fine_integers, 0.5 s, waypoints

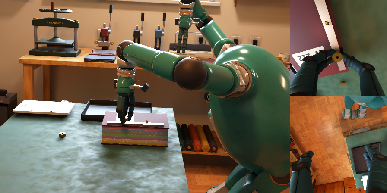R 308 -226 281, 0 0 -100, 0 100 0, 126, tips 0 -75 146, 12 74 147, -12 74 147. L 424 354 98, 1 1 -100, 11 99 1, 15, tips 0 15 145, 12 -16 146, -12 -16 146. Base. Camera 70 1699 538, 20 -95 -25, -97 -22 5
30806,-22617,28050,-19,31399,30,12610,0,-7489,14558,1152,7364,14674,-1152,7364,14674,42443,35409,9798,1748,31289,101,1457,0,1544,14461,1151,-1602,14571,-1152,-1644,14591,0,0,0

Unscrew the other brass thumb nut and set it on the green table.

30856,-22601,28040,-20,31400,34,12610,0,-7487,14559,1152,7361,14675,-1151,7361,14675,42386,35328,9810,-14748,27663,-51,3,0,-256,13663,1152,-210,14079,-1151,-305,14093,4,1,-1
